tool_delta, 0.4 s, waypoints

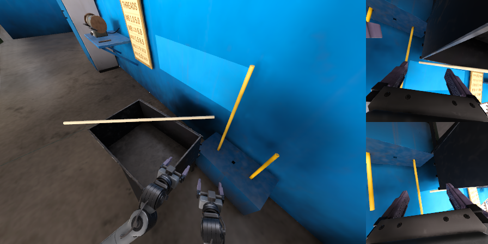R 136 685 196, 16 45 88, -98 0 19, 94. L -24 614 272, 41 46 78, -88 0 47, 94. Base. Head 24 47. Camera 954, 0 73 68, 100 0 0

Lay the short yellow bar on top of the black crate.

R499497501500500500500 L498497502500500500500 B546455452
